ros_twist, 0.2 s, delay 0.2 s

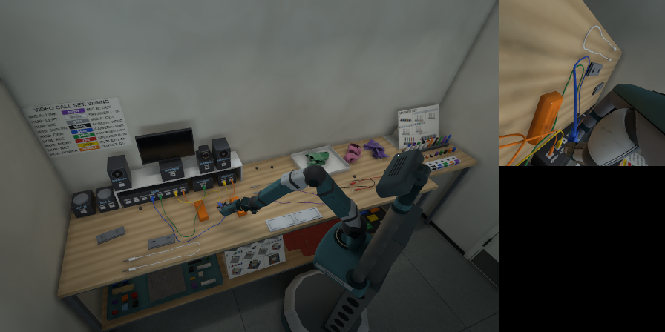R 687 255 127, 87 -26 -41, 18 96 -22, 3, tips 17 33 124, 16 57 126, 7 45 64. Base. Camera -44 929 1282, 47 -59 -66, -76 -65 3

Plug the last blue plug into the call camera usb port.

twist: {linear: {x: 0.146, y: -0.067, z: 0.116}, angular: {x: 0.25, y: 0.06, z: -0.33}}
gripper: {position: 0.000}
thumb: {thumb_x: -0.004, thumb_y: 0.005, thumb_z: -0.001}
index: {index_x: 0.000, index_y: 0.000, index_z: 0.000}
middle: {middle_x: 0.000, middle_y: 0.003, middle_z: -0.006}
cmd_vel: {linear: {x: 0.000, y: 0.000}, angular: {z: 0.00}}
